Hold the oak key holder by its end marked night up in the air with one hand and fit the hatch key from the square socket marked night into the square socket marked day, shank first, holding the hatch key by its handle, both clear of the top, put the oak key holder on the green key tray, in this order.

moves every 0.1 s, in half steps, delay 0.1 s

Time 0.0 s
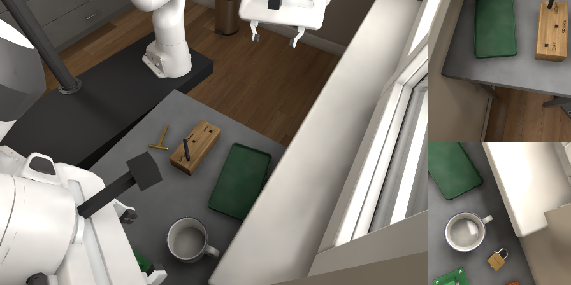C557 R480584265554583510555473421080e355511318 L540596385484580442409511540080e449512466

hold
R497498503 L496498499499502498500
R492496509502498499500 L487496499498506494500
R481490528504496501500 L465490495495518483500
R466482549506492500500 L439484490491534467500
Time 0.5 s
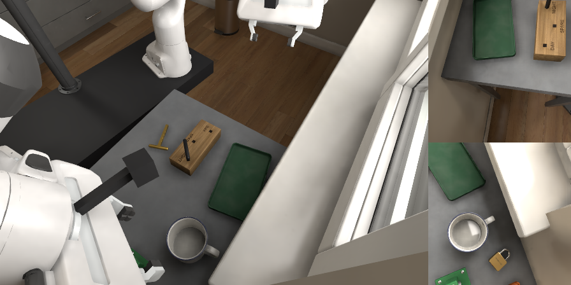C557 R479583266554583511556474422080e354511319 L538595385485580441411515543080e448512467

R455476567510488499500 L416480484489548453500
R450480573513488501500 L406484477488556445500
R459496568513486502500 L409498466490560443500
R470510561513484502500 L419512459489562441460
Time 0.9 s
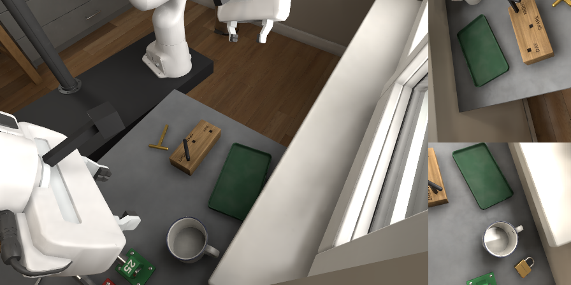C557 R469579281553582522562480425080e343510326 L519591380492579439445548569080e434518479

R479522552515486502500 L431524447491560440460
R483528549515486500500 L436530444493560440460
R486530546515484500500 L437534441495560439500
R492536544515484500500 L441538438497558438500
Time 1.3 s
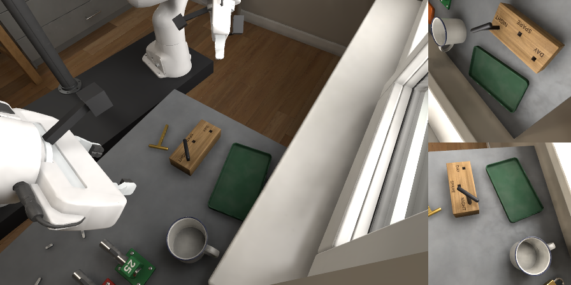C557 R464584293550579536571487430080e338511328 L504597369499577436509564577070e437519487

R495532533511488501500 L453534447498546449477
R497526520509492502500 L470528461498532465500
R501520512506496500500 L483524471499522475500
R502522508504496501500 L486522473500518479500
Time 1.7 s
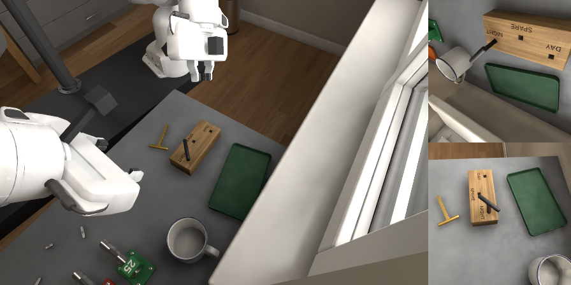C557 R463590299546576546576493436080e340510326 L495604359505575434554553565036e451514480

R502520508504496499500 L486522473500520479500
R505520509506496498500 L488522472500520479500e557490444
R504520507506496500500 L490522474501518481500e537492440
R504520505504496501500 L491522477501514483500e503496439
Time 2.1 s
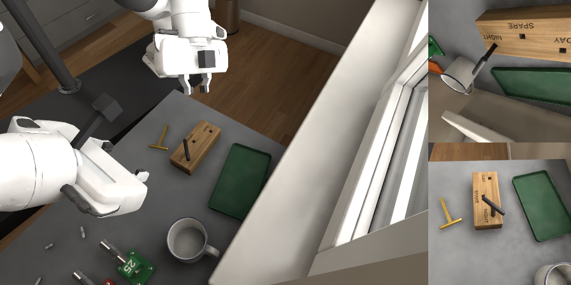C557 R464595301545574550578495438080e343510325 L492608353507574434571543556036e462511469

R502518506502496499500 L489520476501514483500
R504518505504496499500 L491522476502514485500
R504518505504496501500 L491524477502514485500
R506518505504496501500 L491522477502516485500
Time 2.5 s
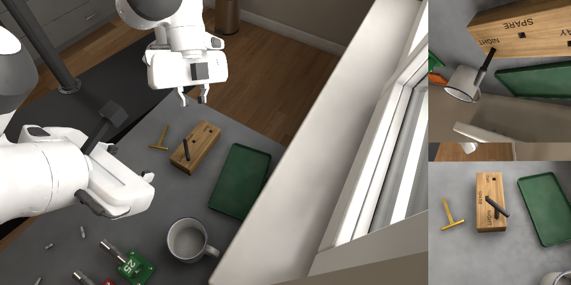C557 R465599302543573553580496440080e346510323 L490612348510574433582532548036e460510457

R506518505 L491520477500516485500
R504518505502498499500 L491520477500514485500
R502514506504498499500 L493516481501512487500e496504470
R503510503502498499500 L496512487502508491500e496504478
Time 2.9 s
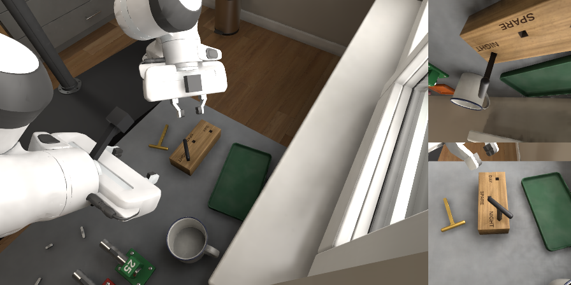C557 R466603303542571556581497442080e350510321 L488617343512573433590521538036e458511448

R502508501502498499500 L495510491500506494500
R502508501502498499500 L497510488500508492500
R501510502 L497512488502508491500
R501510504502498499500 L495512489502508493500
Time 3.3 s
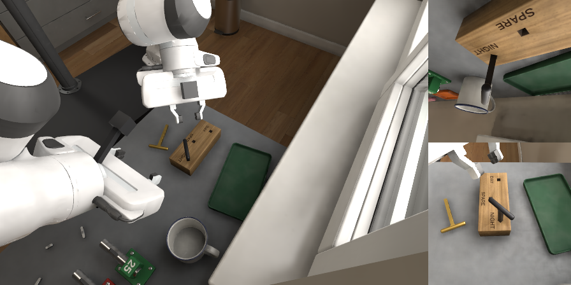C557 R466605304542570558582498443080e352511320 L487619341513573433593515533036e458512444

R503510503 L495512489500508494500e508504483
R502508501502498501500 L495512489500506494500e506504484
R501508504 L496506487500506492500e502504485
R503510503502498499500 L498506486500508492500e494504487
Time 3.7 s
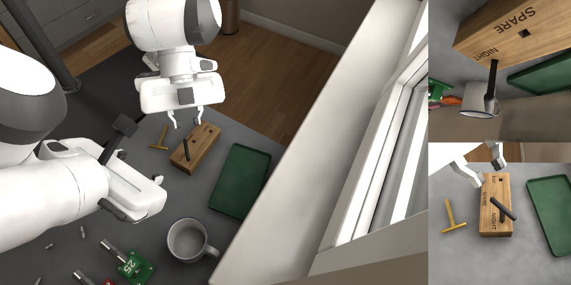C557 R467607304541569559583499444080e354511319 L486621339513573432595509528036e460512440

R501508504 L494510487500508492500e489504484
R502510501502498499500 L494512487502508491500e482506482
R503510503 L495512489502508491500e474506482
R502508501 L498510492
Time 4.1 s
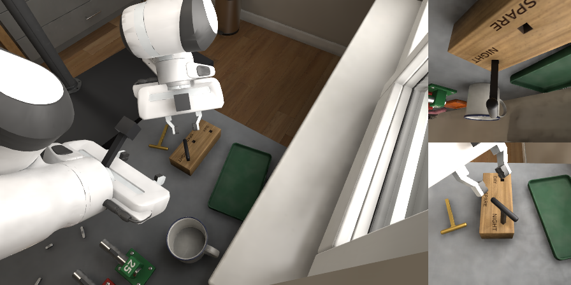C557 R467609305540569561584500446080e356511318 L485623336514572432598502522036e457513437

L499504498501502498500
hold
hold
L499502496
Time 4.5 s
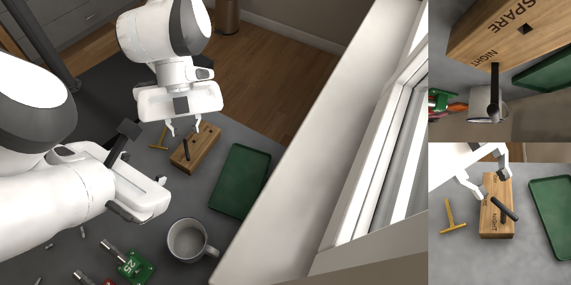C557 R468610305540569561584499446080e357511318 L485624335514572432598500521036e455514435

L500508492
L501518483e466512475
L503530474e450522462
L501536468e447528455
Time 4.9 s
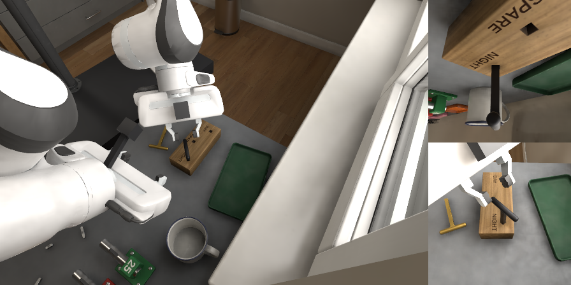C557 R468610305540569561584499446080e357511318 L485628331514572432598500521036e448517430

R500500500 L504536472500500500464
L503524480
L501512489
L501504496
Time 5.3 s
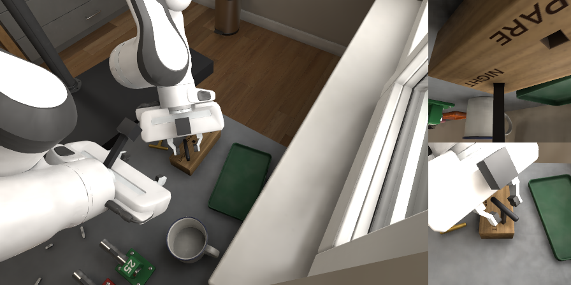C557 R468610305540569561584499446080e357511318 L486633327514572432598500521017e442521423

hold
hold
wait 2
Le488504501
Le467510501
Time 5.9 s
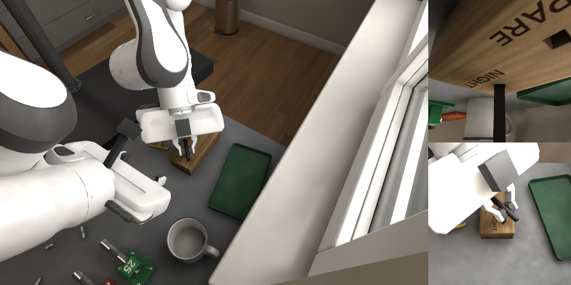C557 R468610305540569561584499446080e357511318 L486634327514572432598500521010e442521423

Le449516502
L500502500499500498500e438524503
Le432530503
Le426536505
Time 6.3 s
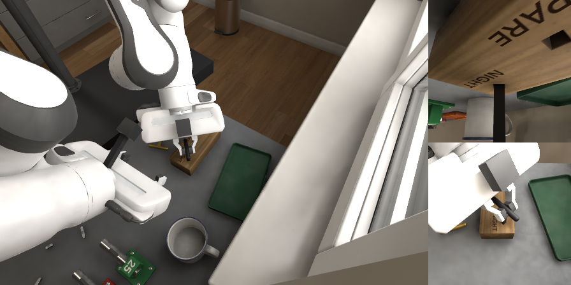C557 R468610305540568561584500446080e357511318 L486634327514572432598501520010e429526424

Le423542506
Le421550506
L500498500e446536507
L500494500e479512506
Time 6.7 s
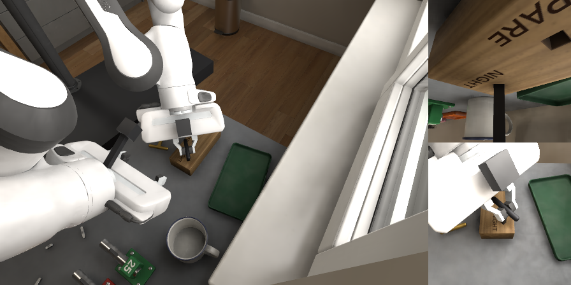C557 R468610305540569561584500446080e357511318 L486633327514572432598501520010e417533425

L500480500
L500464500
L500450500
R501502502 L500440500
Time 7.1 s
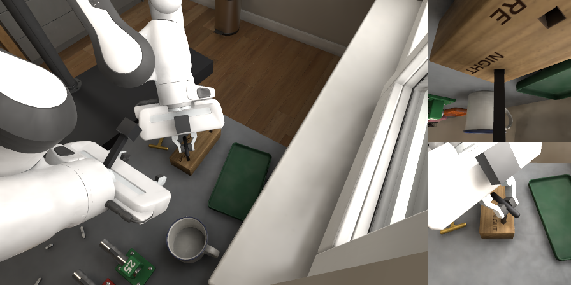C557 R468610305540568561584499446080e357511318 L486629327514572432598500520010e417532427

R505510511 L502438501500502500500e548454538
R512524519 L507444504498506501500e553456539
R522542533 L521452515498518501500
R528556546 L533456528500532500500
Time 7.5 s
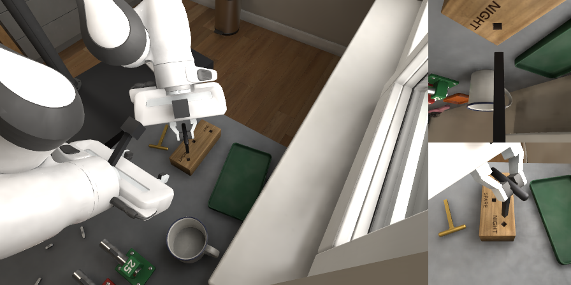C557 R470613308540569561584500446080e361512317 L487615328511572431599500516010e430519439

R535564557 L546458539500542500500
R536566558 L552458543500548500500
R533568557 L553454547501550502500
R533566557 L554454549501548502500
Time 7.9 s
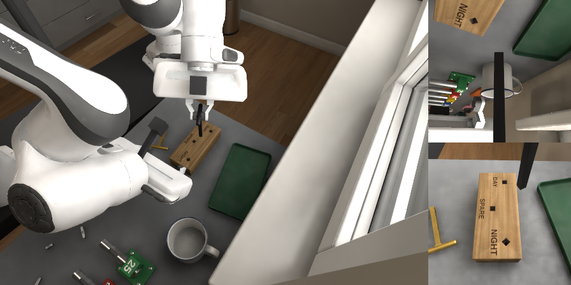C557 R476626319540569561584500446080e371515316 L496606335492572431599499488010e434516446

R526556549 L545460541501540502500
R521542536 L534470532501532502500
R514524519 L520482519500520500500
R507510509 L510492507500508500500
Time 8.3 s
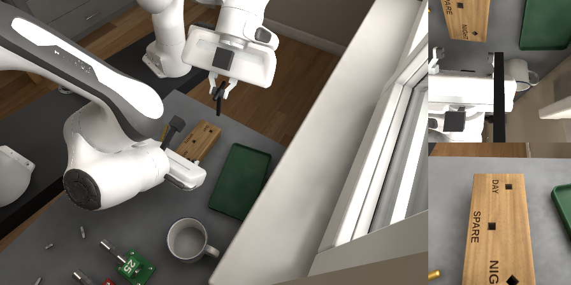C557 R482638329540569561584500446080e383520316 L505598344471572438591500458010e439514448

R501500502 L502496499500502500500
hold
L500500500
R500500500
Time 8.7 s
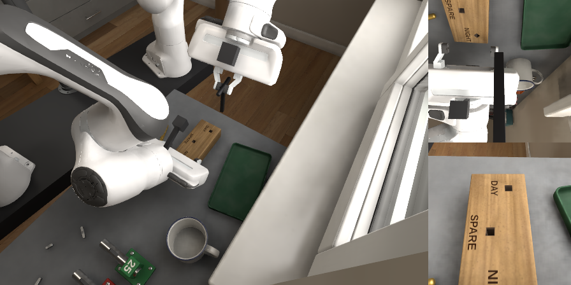C557 R483639330540569561584500446080e384521316 L507597345468572439589501454010e440514448

hold
R501504502
R501508504
R505522509
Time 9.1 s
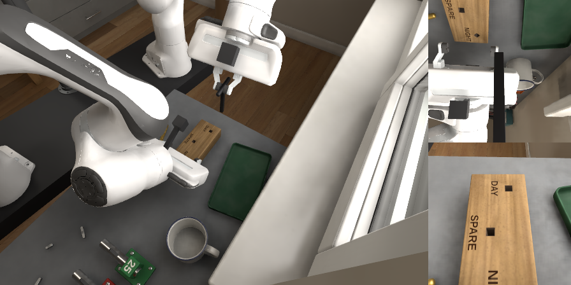C557 R483640331540569561584499446080e385521316 L507597345468572439589500454010e440514448

R508536512
R509544516
R509542516
R508530512
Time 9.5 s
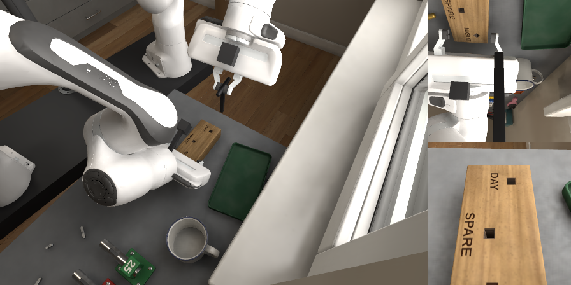C557 R484646333540569561584500446080e390525315 L507597345468572439589500454010e440514448

R504518505
hold
hold
R501502502502500499460
R501502502502500499460
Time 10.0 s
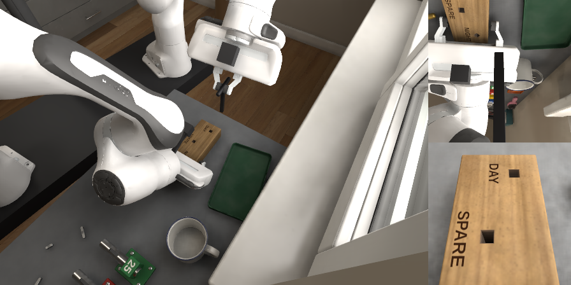C557 R485650335540569561584500446080e393527315 L507597345468572439589500454010e440514448

R502504499500500500460
hold
R500502500500500500490
R500502500500500500490
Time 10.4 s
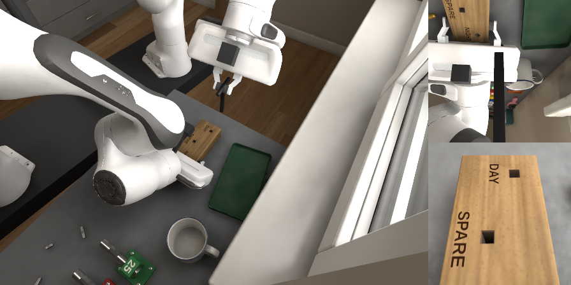C557 R486650335539569561584500446070e393527315 L507597345468572439589500454010e440514448

R500502500500500500490
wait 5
R500498500
R500490500 L500502500
R500472500 L500508500
R504450499501498498500 L498514501
R514434490501494498500 L498516501
R525430478502492499500 L498518501
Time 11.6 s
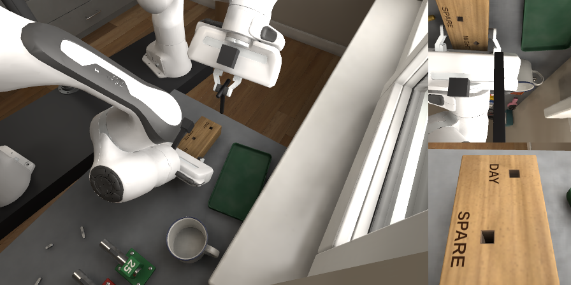C557 R486643335539568562585500447070e388523316 L507600345468572439589500454010e442514448

R533434472500490500500 L500516500499500498500
R535446471500490500500 L500514500
R526464480502492499500 L500508500
R513482488 L500504500
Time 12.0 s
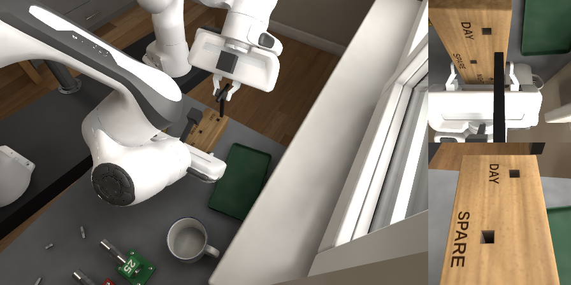C557 R492631330534569564588500453070e386522315 L506603345469572438589499454010e443513447

R505494496
R502496499 L501500502
hold
hold
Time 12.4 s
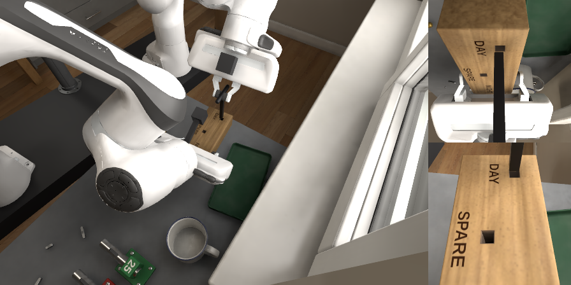C557 R494629328533568565589500454070e386522314 L507603345469572439589500454010e443513447

L499502498
L501504498
L502504499
L500506500498500501500
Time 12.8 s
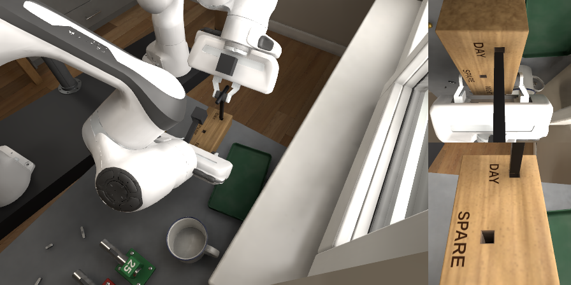C557 R494629328534568565589500454070e386522314 L507604345469572439589500454010e444513447

L500506500
L500508500
hold
L500504500
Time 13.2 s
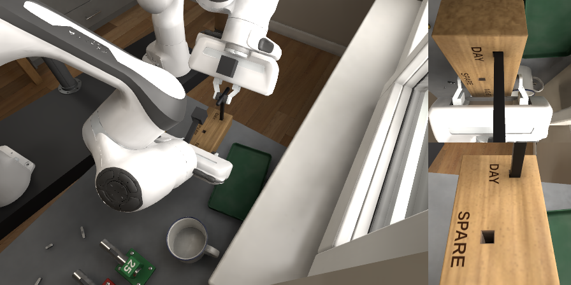C557 R494629328533569564589500454070e386522314 L507605345469572438589500454010e445513447

hold
R500498500503498497500
R500496500
L500502500
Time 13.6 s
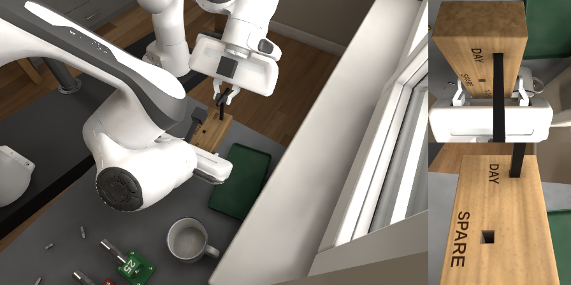C557 R494629328534568565589500454070e386522314 L507606345469572438589500454010e445513447

hold
L500502500
L500504500
L501508502
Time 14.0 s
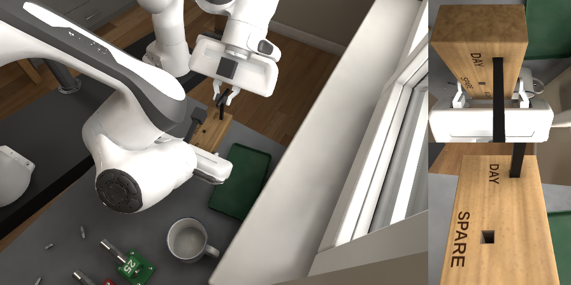C557 R494629328534568565589500454070e386522314 L507606345469572438589500454010e446513447

L501510502
L500512500e502500493
L500514500
L500514500
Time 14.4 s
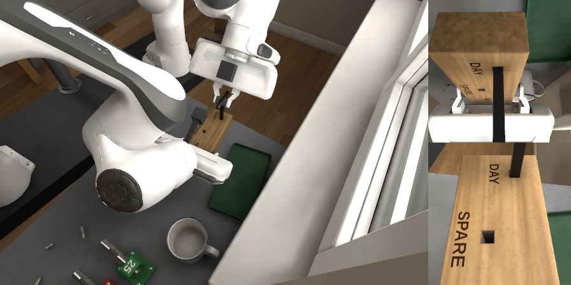C557 R494629328534568565589500454070e386522314 L507609345469572438589499454010e447513445

L500514500
L500512500
L500512500
L500508500
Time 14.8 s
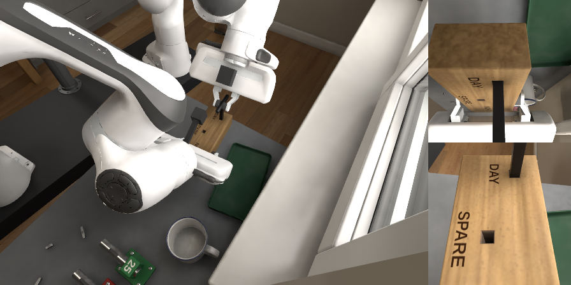C557 R494629328534568565589500454070e386522314 L507612345469572438589499454010e450512445

L500504500
hold
L500502500
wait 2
L500502500500500500527
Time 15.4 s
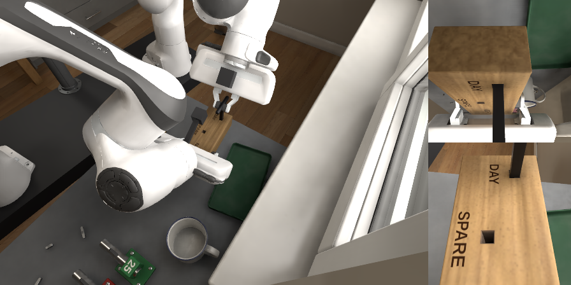C557 R494629328533569565589500454070e386522314 L507612345468572438589500454010e450512445

hold
hold
hold
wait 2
L501496502
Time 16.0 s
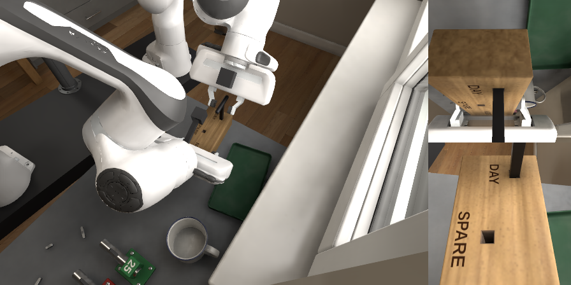C557 R494629328534568565589500454070e386522314 L507613345468572438589500454037e451512445

L504492505
L509478516
L515462531
R502506499502502499500 L517440539
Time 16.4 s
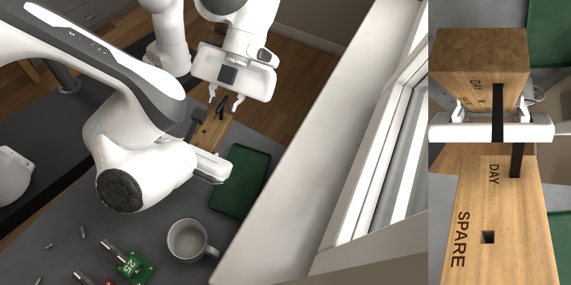C557 R494629328533568565589500454070e386522314 L508610347469572438589500454037e448513445

R508518498504502499500 L519424538
R517534495508504500500 L518420532e446514515
R531546491510508499500 L513428523
R542550488514510498500 L506448513
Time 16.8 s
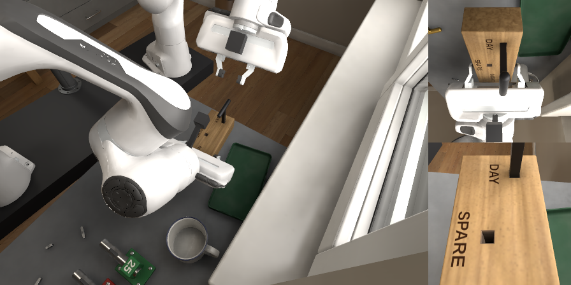C557 R497635327535566567588502452070e393527312 L512593356469572438589499455037e433516450

R554542485518512497500 L504474505
R563526480522514496500 L500490500
R568512476523512493500
R564500475521510492500
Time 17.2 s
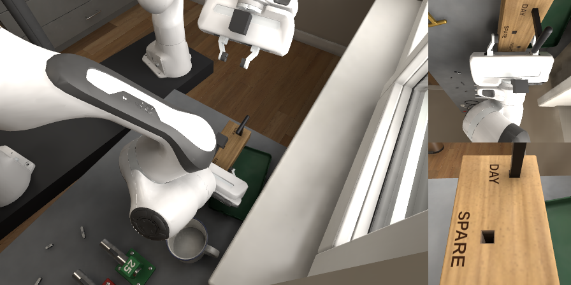C557 R508643325541558571584507446070e401535307 L512588357469572438589500455037e432516451

R551494475517508493500
R533494476507504496500
R518500474495500497500
R506508471485496500500
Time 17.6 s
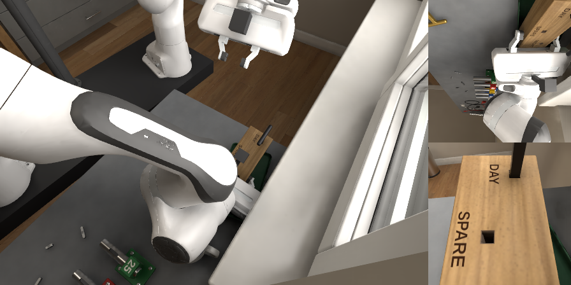C557 R519643320546549574582510443070e406543303 L512588357469572438589500454037e432516451

R498518471478492504500
R495522474476492505500
R493518481480492504500
R494514485484494502500
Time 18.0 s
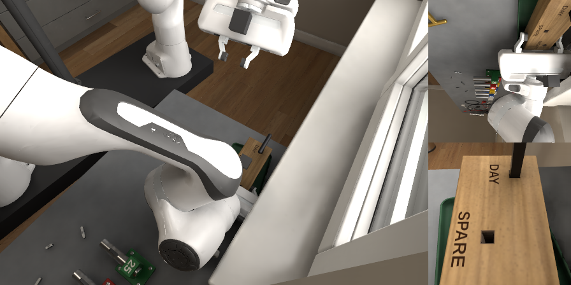C557 R519647313541561568584504446070e408544304 L512588357469572438589500454037e432516451

R495510489488496501500
R496506495492498500500
hold
R499500498500500500500
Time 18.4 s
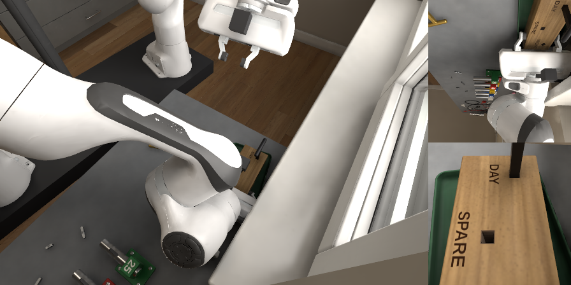C557 R518649311537568563586500449070e408544306 L512588357468572438589500454037e432516451

hold
hold
R500500500500500500510
hold
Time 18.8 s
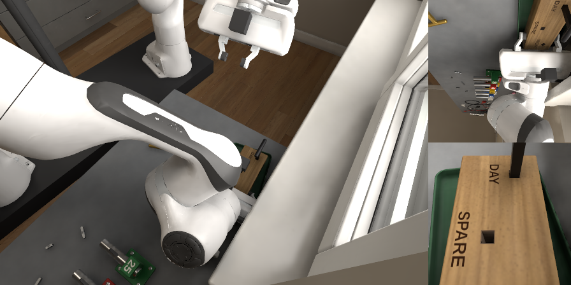C557 R518649311537568563586500449070e408544306 L512588357468572438589500454037e432516451

hold
hold
R501500502502502499500
R503496503506506498500
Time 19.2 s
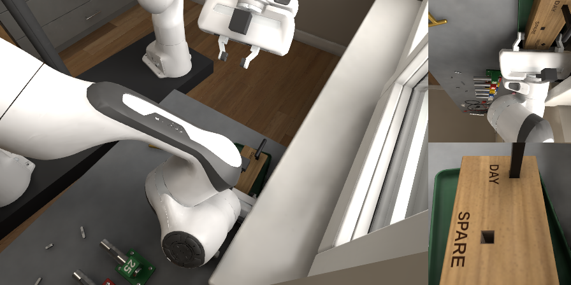C557 R518649311537568563586500449080e408544306 L512588357468572438589500454037e432516451

R503490503510510499500e499496502
R504486505514512498500
R507482509518514497500
R509480508522518496500
